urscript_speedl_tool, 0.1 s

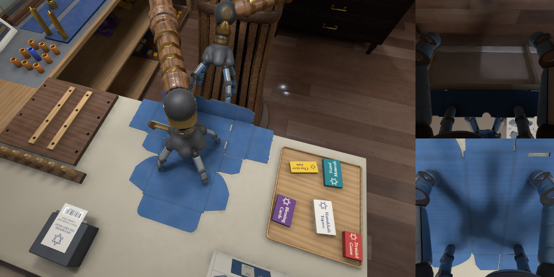R -74 737 341, 0 100 0, 88 0 47, 195, tips 0 -111 178, 110 0 179, -1 110 179, -111 -1 178. L 7 737 621, -17 82 -55, 84 41 35, 195, tips 0 110 179, 110 0 179, -2 -112 178, -111 -1 178. Base. Camera 1555, -1 88 48, 100 2 0

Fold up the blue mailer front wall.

speedl(in_tool([-0.025, -0.026, -0.085, 0.00, 0.00, 0.00]), a=5) # right
rq_move(4) # right
set_thumb([0.000, 0.000, 0.000]) # right
set_index([0.000, 0.000, 0.000]) # right
set_middle([0.000, 0.000, 0.000]) # right
set_ring([0.000, 0.000, 0.000]) # right
speedl(in_tool([0.079, 0.076, 0.055, 0.00, 0.00, 0.00]), a=5) # left
rq_move(0) # left
set_thumb([0.000, 0.000, 0.000]) # left
set_index([0.000, 0.000, 0.000]) # left
set_middle([0.000, 0.000, 0.000]) # left
set_ring([0.000, 0.000, 0.000]) # left
set_base([0.000, 0.000, 0.00])
